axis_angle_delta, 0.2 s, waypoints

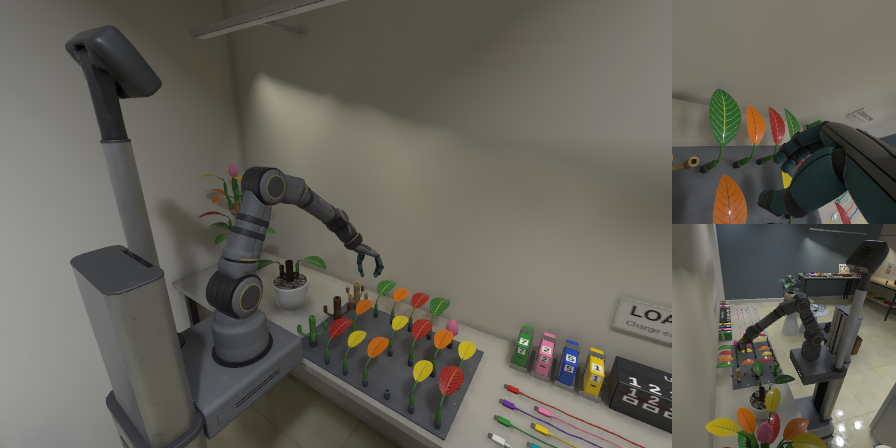R 508 -91 197, -10 -8 -99, 65 -76 0, 30, tips 12 18 105, 20 61 106, 5 60 106. Base. Camera -299 -597 715, 74 59 -34, 62 -78 -2

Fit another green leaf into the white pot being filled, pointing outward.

position: 1.6 -7.6 -3.2; rotation: 0.09 -0.15 -0.98 17.3; gripper: 3.1; thumb: 0.0 0.0 0.0; index: 0.0 -0.1 0.0; middle: 0.0 0.0 0.0
base: 0.0 0.0 0.0
